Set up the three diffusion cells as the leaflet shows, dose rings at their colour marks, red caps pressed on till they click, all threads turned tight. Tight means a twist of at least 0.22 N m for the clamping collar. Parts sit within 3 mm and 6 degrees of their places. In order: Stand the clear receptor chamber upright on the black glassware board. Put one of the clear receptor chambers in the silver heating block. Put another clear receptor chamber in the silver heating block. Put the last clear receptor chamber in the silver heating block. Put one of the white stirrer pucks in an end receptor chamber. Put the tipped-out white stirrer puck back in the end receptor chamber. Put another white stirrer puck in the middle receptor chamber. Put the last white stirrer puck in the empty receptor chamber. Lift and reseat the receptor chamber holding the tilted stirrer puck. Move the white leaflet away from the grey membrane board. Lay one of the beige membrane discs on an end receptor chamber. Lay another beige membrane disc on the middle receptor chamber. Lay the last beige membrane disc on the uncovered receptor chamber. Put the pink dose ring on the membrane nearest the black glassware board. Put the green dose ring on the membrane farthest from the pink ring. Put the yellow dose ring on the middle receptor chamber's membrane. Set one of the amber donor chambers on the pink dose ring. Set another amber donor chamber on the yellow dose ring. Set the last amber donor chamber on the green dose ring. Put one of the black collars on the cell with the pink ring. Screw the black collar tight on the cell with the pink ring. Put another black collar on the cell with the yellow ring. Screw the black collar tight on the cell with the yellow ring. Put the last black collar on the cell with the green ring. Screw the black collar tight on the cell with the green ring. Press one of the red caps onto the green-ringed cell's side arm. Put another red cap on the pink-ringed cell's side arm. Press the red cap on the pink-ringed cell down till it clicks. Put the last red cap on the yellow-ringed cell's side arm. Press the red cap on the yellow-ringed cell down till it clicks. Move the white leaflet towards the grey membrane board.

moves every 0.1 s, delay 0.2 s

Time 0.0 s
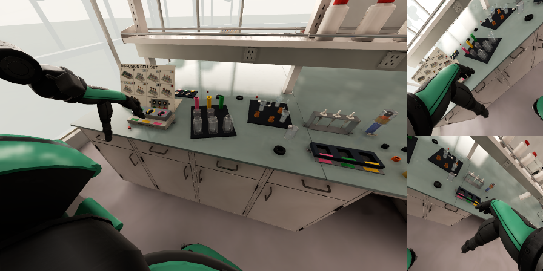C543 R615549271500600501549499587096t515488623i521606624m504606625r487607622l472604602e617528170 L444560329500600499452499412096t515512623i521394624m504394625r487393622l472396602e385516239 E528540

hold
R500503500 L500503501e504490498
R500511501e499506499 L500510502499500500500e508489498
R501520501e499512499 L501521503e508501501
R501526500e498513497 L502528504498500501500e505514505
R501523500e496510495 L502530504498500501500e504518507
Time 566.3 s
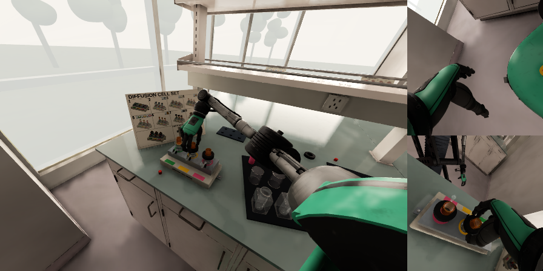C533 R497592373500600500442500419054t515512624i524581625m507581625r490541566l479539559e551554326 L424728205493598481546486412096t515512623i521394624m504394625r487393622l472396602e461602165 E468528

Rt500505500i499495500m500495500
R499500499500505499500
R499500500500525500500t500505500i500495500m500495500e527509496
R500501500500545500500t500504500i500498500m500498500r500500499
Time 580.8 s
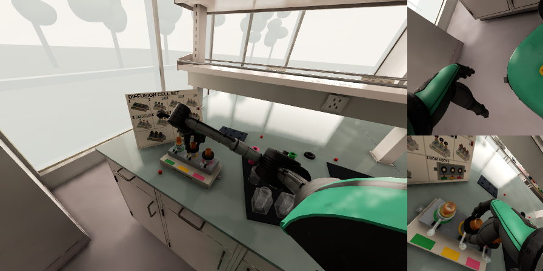C533 R497592374500600501551499586052t514512624i524578625m507580626r490543556l478542551e560568320 L424728205493598481546486412096t515512623i521394624m504394625r487393622l472396602e461602165 E468528

Rr501496505l500498504
R500499500t500501500r500498505l501499506
R500493500t500501500r500499504
R500486500l501499503
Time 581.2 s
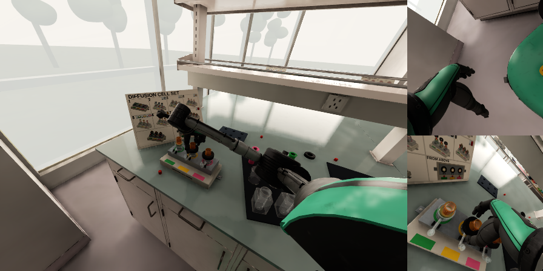C533 R497592374500600501551499586057t515510624i524582625m507583626r490540562l478540556e560568320 L424728205493598481546486412096t515512623i521394624m504394625r487393622l472396602e461602165 E468528

R499477500r500500502e502479509
R500473500l500500501e507466513
R510474506500499500500e513470509
R521482512499497500500e519483502
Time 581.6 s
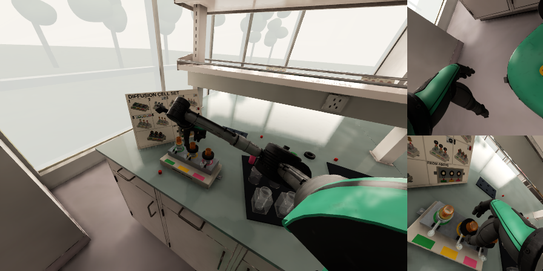C533 R497585374500600501551499586057t515511624i524582625m507583626r490540566l479539559e560564322 L424728205493598481546486412096t515512623i521394624m504394625r487393622l472396602e461602165 E468528

R535489520499496500500e528489497
R545492526500496500500
R552495527500497500500
R554497526500497500500
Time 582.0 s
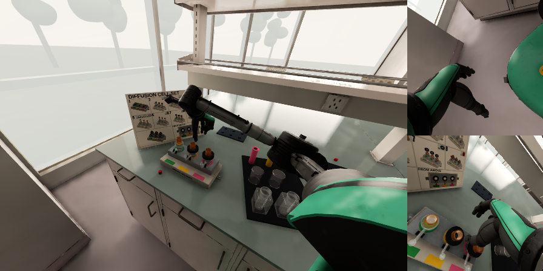C533 R507579380500600500548500588057t515511624i524582625m507583626r490540566l479539560e567555323 L424728205493598481546486412096t515512623i521394624m504394625r487393622l472396602e461602165 E468528

R554499525
R555500523500498500500
R555500521500498500500
R556501520501498500500
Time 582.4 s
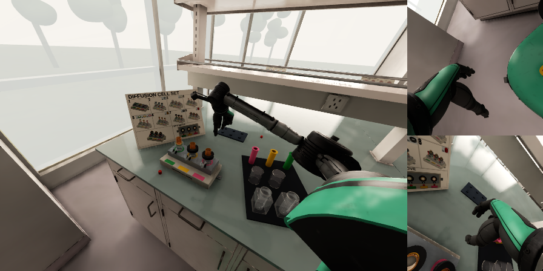C533 R532578391500600500544500590057t515511624i524582625m507583626r490540566l479539560e586551317 L424728205493598481546486412096t515512623i521394624m504394625r487393622l472396602e461602165 E468528

R557502518501498500500e530483482
R558503516500498500500
R558502513500498500500
R558504512500498500500
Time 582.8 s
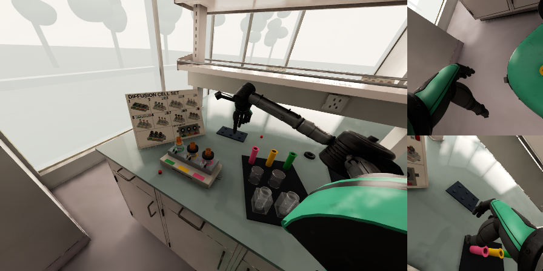C533 R556578399500600500541500591057t515511624i524582625m507583626r490540566l479539560e598545310 L424728205493598481546486412096t515512623i521394624m504394625r487393622l472396602e461602165 E468528

R558504510501498500500
R559505508501498500500
R559505505500498500500
R559506503500498500500
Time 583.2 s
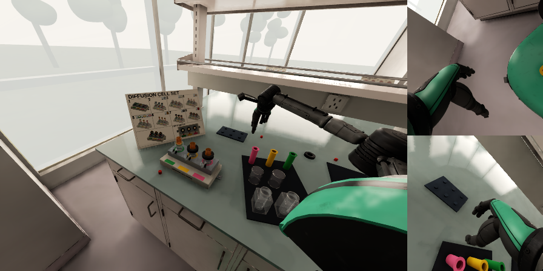C533 R580580403500600500538500593057t515511624i524582625m507583626r490540566l479539560e606539302 L424728204493598481546486412096t515512623i521394624m504394625r487393622l472396602e461602165 E468528

R559506501
R559506498501498500500
R559507496500498500500
R559507494500498500500
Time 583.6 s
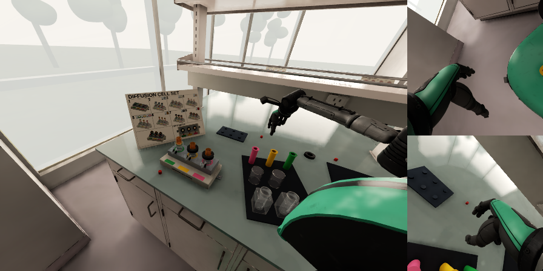C533 R601583403500600500536500593057t515511624i524582625m507583626r490540566l479539560e610534297 L424728205493598481546486412096t515512623i521394624m504394625r487393622l472396602e461602165 E468528

R558508491500497500500
R558508489501497500500
R558508488501497500500
R557507488500497500500
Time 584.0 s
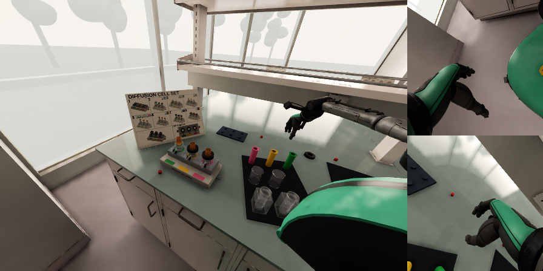C533 R628586399500600500531500595057t515511624i524582625m507583626r490540566l479539560e613529292 L424728205493598481546486412096t515512623i521394624m504394625r487393622l472396602e461602165 E468528

R548505491500497499500
R536504496500497499500
R521502499
hold
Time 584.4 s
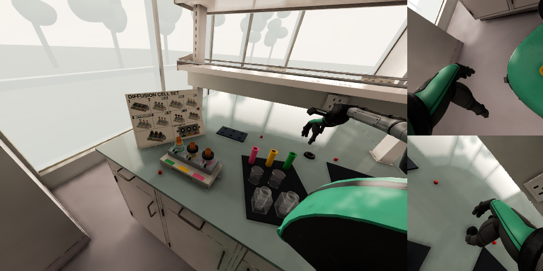C533 R647589395500600500527500596057t515511624i524582625m507583626r490540566l479539560e612531293 L424728205493598481546486412096t515512623i521394624m504394625r487393622l472396602e461602165 E468528

hold
hold
hold
hold
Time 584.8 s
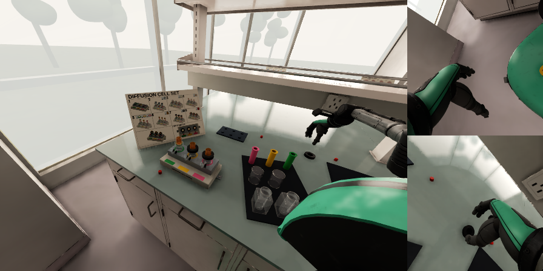C533 R650589395500600500526500596057t515511624i524582625m507583626r490540566l479539560e611534295 L424728205493598481546486412096t515512623i521394624m504394625r487393622l472396602e461602165 E468528

B498499500
B490496502
B478491505
B469486507
B467485506
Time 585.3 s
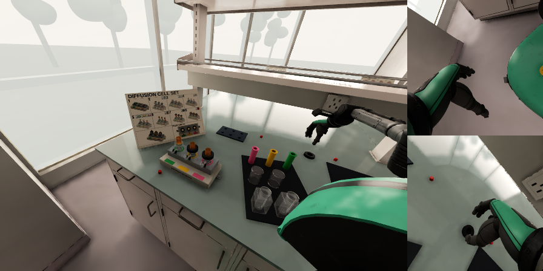C533 R651589395501600500526500596057t515511624i524582625m507583626r490540566l479539560e614533294 L425728204493598480546485412096t515512623i521394624m504394625r487393622l472396602e464602163 E468528

B472488505
B483493503
B491496505
B487493511
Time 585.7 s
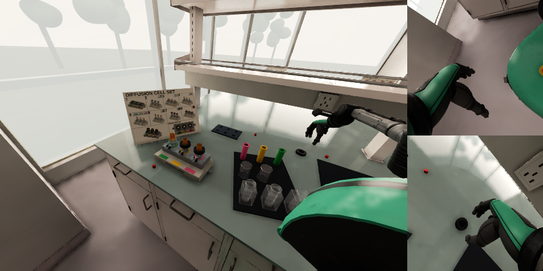C533 R650589395500600500527500596057t515511624i524582625m507583626r490540566l479539560e609534296 L423728205492598481546486412096t515512623i521394624m504394625r487393622l472396602e459602166 E468528

R498500501 B477487520
B470483525
B469483525
B475487520
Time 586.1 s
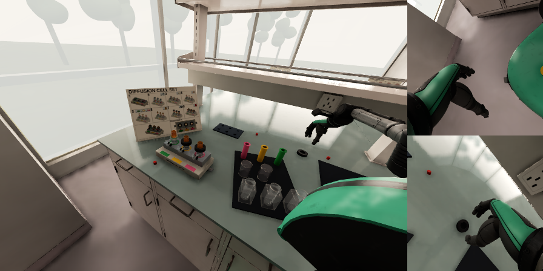C533 R651589395501600499526500596057t515511624i524582625m507583626r490540566l479539560e614533294 L426728203494598480546485412096t515512623i521394624m504394625r487393622l472396602e464601163 E468528

B486493512
B493496510
B488492520
B478486534
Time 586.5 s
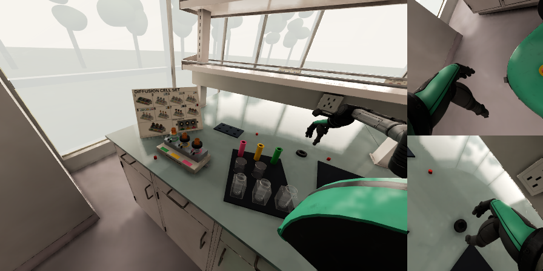C533 R650589395500600500527500596057t515511624i524582625m507583626r490540566l479539560e610534296 L423728205492598481546487412096t515512623i521394624m504394625r487393622l472396602e460602166 E468528

B471482543
B471483543
B476486535
B486492521
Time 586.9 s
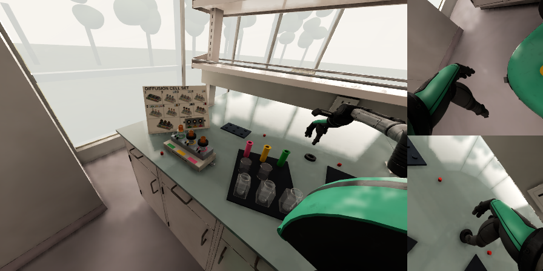C533 R650589395500600500526500596057t515511624i524582625m507583626r490540566l479539560e611533296 L424728205493598481546486412096t515512623i521394624m504394625r487393622l472396602e463602164 E468528

hold
hold
hold
hold
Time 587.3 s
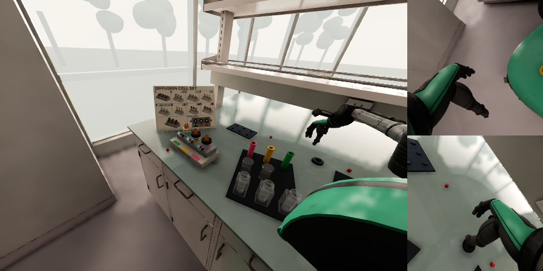C533 R650589395500600500526500596057t515511624i524582625m507583626r490540566l479539560e611533295 L424728205492598481546486412096t515512623i521394624m504394625r487393622l472396602e461602165 E468528

hold
hold
hold
R499499500500501500500i500501500
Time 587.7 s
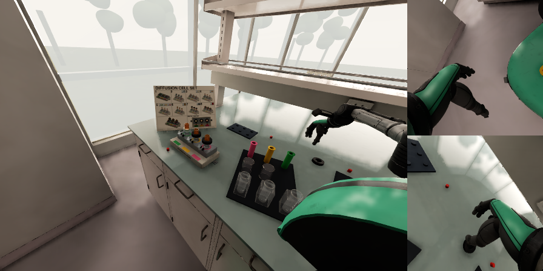C533 R650589395500600500526500596057t515511624i524582625m507583626r490540566l479539560e611533295 L424728205493598481546486412096t515512623i521394624m504394625r487393622l472396602e461602165 E468528

R501497501500505500500t500497500i500504500m500504500
R503498502500509500500
R506507503500514500500
R510517503500517500500
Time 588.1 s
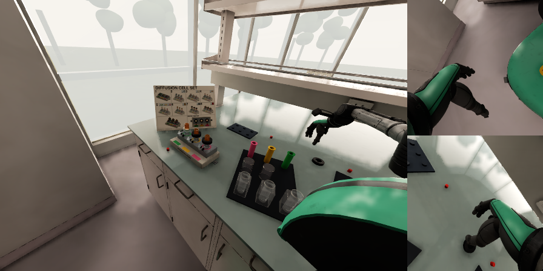C533 R651588395500600500531500595061t515509624i524585625m507585626r490540566l479539560e611533295 L424728205493598481546486412096t515512623i521394624m504394625r487393622l472396602e461602165 E468528

R515525500500519500500
R519528495500519500500
R521525488500519500500
R521520481500519499500
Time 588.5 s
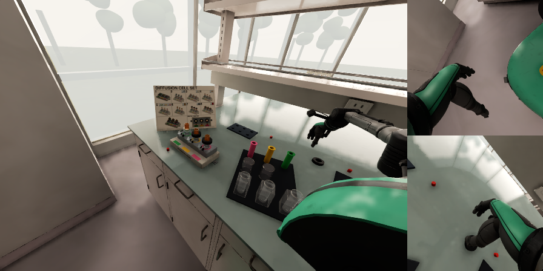C533 R656596396500600500553500585063t515508624i524586625m507586626r490540566l479539560e609538299 L424728204493598481546486412096t515512623i521394624m504394625r487393622l472396602e461602165 E468528

R520514476500519499500
R518509475500518500500
R513506481500515500500
R508505488499511500500
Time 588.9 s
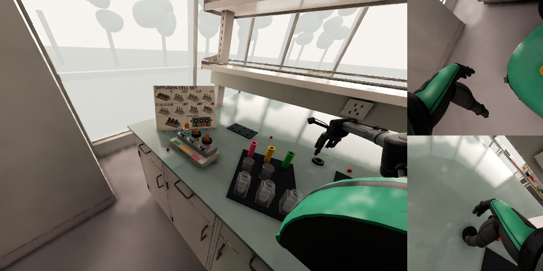C533 R663603389500600500572500570063t515508624i524586625m507586626r490540566l479539560e610536297 L424728205493598481546486412096t515512623i521394624m504394625r487393622l472396602e461602165 E468528

R504503495499507500500
R501502498499504500500
R500501499
hold
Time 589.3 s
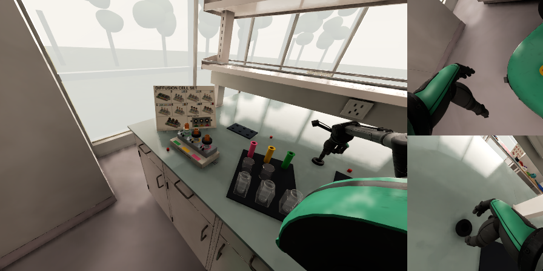C533 R667606383500600500582500557063t515508624i524586625m507586626r490540566l479539560e611535295 L424728205493598481546486412096t515512623i521394624m504394625r487393622l472396602e461602165 E468528

hold
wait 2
R498505501
R496511502501500500500
R497517502
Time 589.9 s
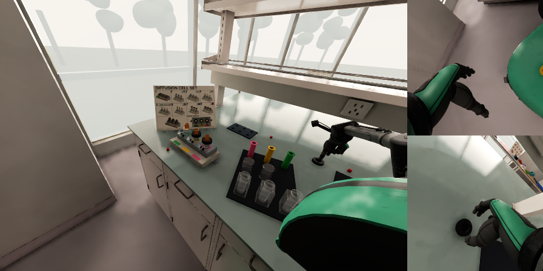C533 R667606383500600500583500555063t515508624i524586625m507586626r490540566l479539560e611535296 L424728205493598481546486412096t515512623i521394624m504394625r487393622l472396602e461602165 E468528

R498518501
R499516501
R500511500
R500507500
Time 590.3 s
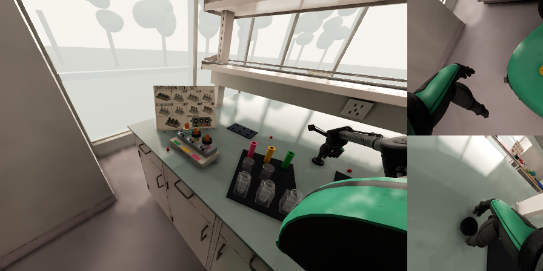C533 R666613384500600500583500555063t515508624i524586625m507586626r490540566l479539560e610538297 L424728205493598481546486412096t515512623i521394624m504394625r487393622l472396602e461602165 E468528

R500504500
hold
hold
hold
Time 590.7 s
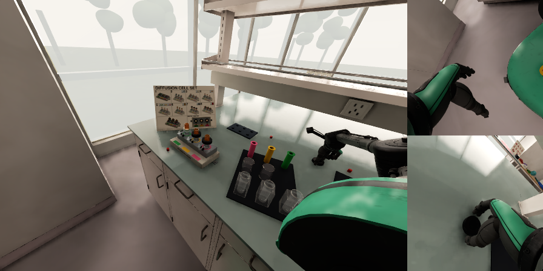C533 R666616384500600500583500555063t515508624i524586625m507586626r490540566l479539560e609540298 L424728205493598481546486412096t515512623i521394624m504394625r487393622l472396602e461602165 E468528

Rt500506500i500495500m500494500
Rt500512500i500489500m500489500
Rt500507500i500492500m500492500
Rt501506500i500498500m500498499r500500499
Rt501513498i499495499m500496498r500500497l500500498
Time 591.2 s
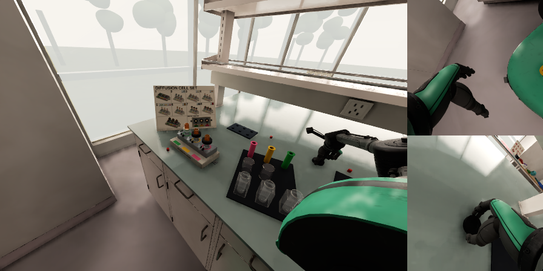C533 R666616384500600500583500555048t515515624i524579626m507579626r490540566l479539560e609540298 L424728205493598481546486412096t515512623i521394624m504394625r487393622l472396602e461602165 E468528

Rt502522496i499491499m499491498l501500497
R500496500i499490499m499491498r500500497
R500491500t501521496i499487498m500489498r500500497l501501497
R497486501500498500500r500500497
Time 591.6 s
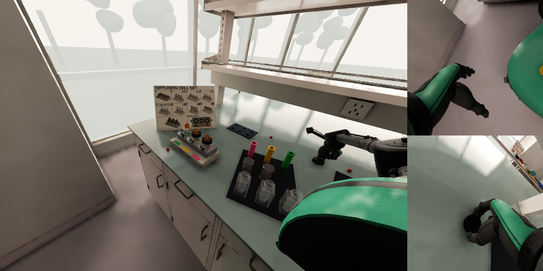C533 R666615384500600500583500555045t515518624i524578626m506578625r490540563l479539557e609540298 L424728205493598481546486412096t515512623i521394624m504394625r487393622l472396602e461602165 E468528

R491485504500493500500r500500497l500500498
R480485510500489500500r500501497l500500498
R465484518500486500500
R453484522500486501500r500501498l500501498
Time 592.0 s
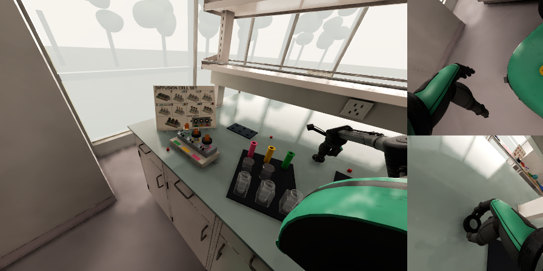C533 R662610386500600500578500562045t515518624i524578625m506577625r490540559l479540554e611536296 L424728205493598481546486412096t515512623i521394624m504394625r487393622l472396602e461602165 E468528

R449484521500488501500
R447486519500489500500
R447486516500490500500r500501499l500501499
R446486514500491501500
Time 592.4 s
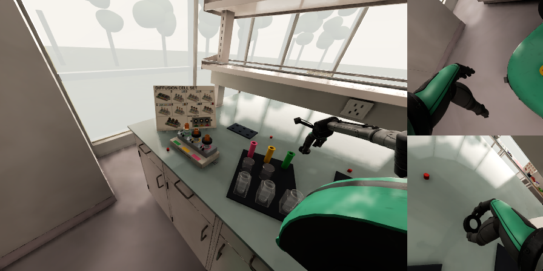C533 R645604394500600500567500574045t515518624i524578625m506577625r490541557l479541552e611533295 L424728204493598481546486412096t515512623i521394624m504394625r487393622l472396602e461602165 E468528

R446485512500491501500
R445486510500491500500r499501499
R445486508500491500500
R444485506500492501500
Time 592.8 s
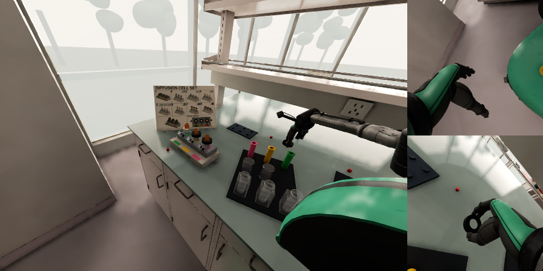C533 R623598400500600500557500582045t515518624i524578625m506577625r490542557l478542551e611533295 L424728205493598481546486412096t515512623i521394624m504394625r487393622l472396602e461602165 E468528

R445484504500492501500
R445484502500491500500
R445484500500491500500
R445483498499491500500
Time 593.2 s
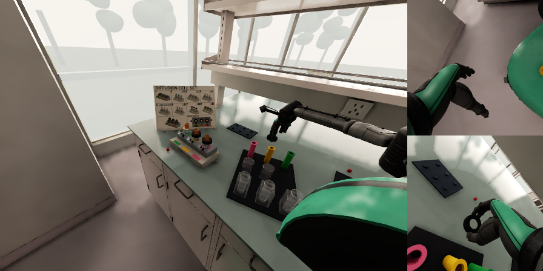C533 R597591402500600501545499589045t515518624i524578625m506577625r490542556l478542551e609535298 L424728205493598481546486412096t515512623i521394624m504394625r487393622l472396602e461602165 E468528

R446483496499491500500
R446483494500490501500
R446482492500490501500
R446481491500490500500
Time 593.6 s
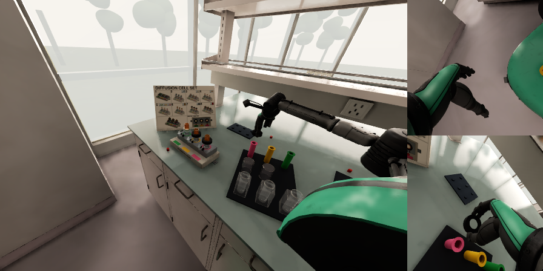C533 R577585401500600500535500594045t515518624i524578625m506577625r490542556l478542551e607538301 L424728205493598481546486412096t515512623i521394624m504394625r487393622l472396602e461602165 E468528

R447481491500489500500e486509514
R453483493500488500500
R463487496500489500500
R476492498500492500500
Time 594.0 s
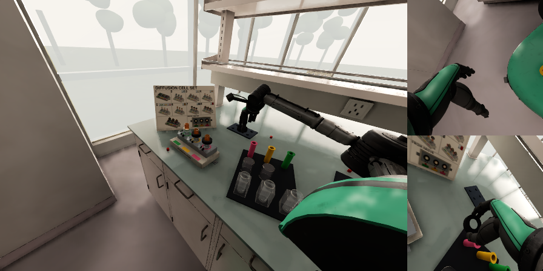C533 R555577398500600501520499598045t515518624i524578625m506577625r490542556l478542551e603542306 L424728205493598481546486412096t515512623i521394624m504394625r487393622l472396602e461602165 E468528

R490496499
hold
R501500500499500501500
hold
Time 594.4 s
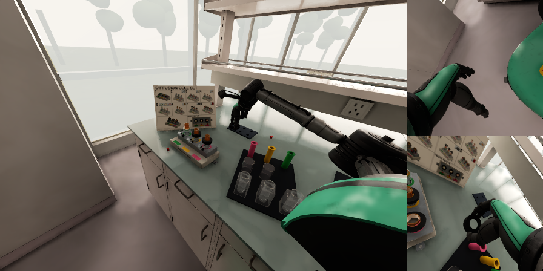C533 R547574397500600500511499599045t515518624i524578625m506577625r490542556l478542551e599544309 L424728204493598481546486412096t515512623i521394624m504394625r487393622l472396602e461602165 E468528

hold
B502501499
B509505494
B519510487
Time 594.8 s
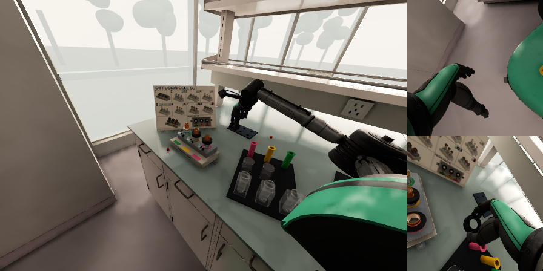C533 R547575397500600500511500599045t515518624i524578625m506577625r490542556l478542551e598545309 L424728205493598481546486412096t515512623i521394624m504394625r487393622l472396602e461602165 E468528

B529515481
R495501502500500499500 B537519477
B541522474
B542522472
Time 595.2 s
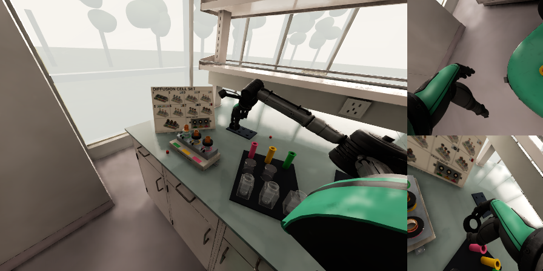C533 R547575397500600500511500599045t515518624i524578625m506577625r490542556l478542551e598545309 L424728205493598481546486412096t515512623i521394624m504394625r487393622l472396602e461602165 E468528

B539520474
B534517478
B526513483
B516509489
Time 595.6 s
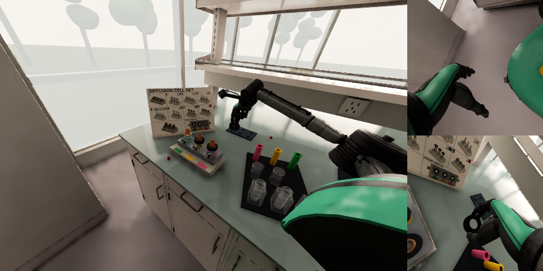C533 R547575397500600500511500599045t515518624i524578625m506577625r490542556l478542551e599544309 L425728204493598481546486412096t515512623i521394624m504394625r487393622l472396602e462602165 E468528

B508505495
B508505494
B517509487
B527515480
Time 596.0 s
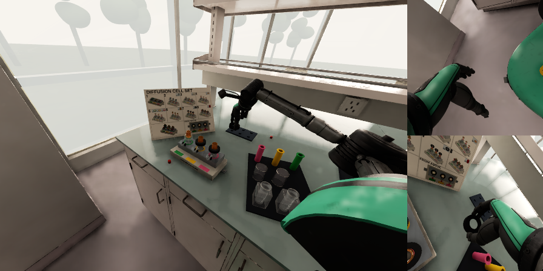C533 R547574397500600500511500599045t515518624i524578625m506577625r490542556l478542551e598545310 L424728205493598481546486412096t515512623i521394624m504394625r487393622l472396602e461602165 E468528

R494502504 B535519475
B539522471
B541523469
B539521470
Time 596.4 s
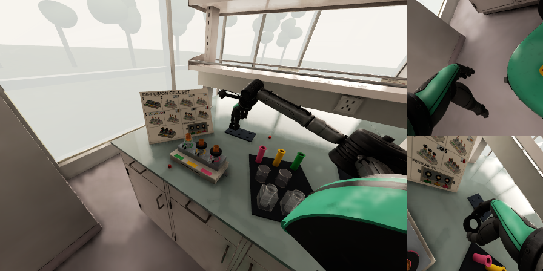C533 R547575397500600500511500599045t515518624i524578625m506577625r490542556l478542551e600544309 L424728204493598481546486412096t515512623i521394624m504394625r487393622l472396602e464602163 E468528

B534518474
B527515479
B518511486
hold
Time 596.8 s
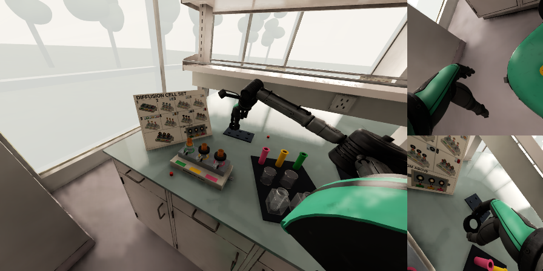C533 R547575397500600500511500599045t515518624i524578625m506577625r490542556l478542551e599544308 L425728204493598480546486412096t515512623i521394624m504394625r487393622l472396602e462602164 E468528

hold
hold
hold
hold
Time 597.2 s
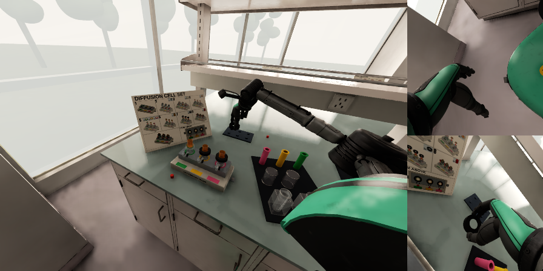C533 R547575397500600500511500599045t515518624i524578625m506577625r490542556l478542551e598545309 L424728205493598481546486412096t515512623i521394624m504394625r487393622l472396602e461602165 E468528

hold
hold
hold
hold
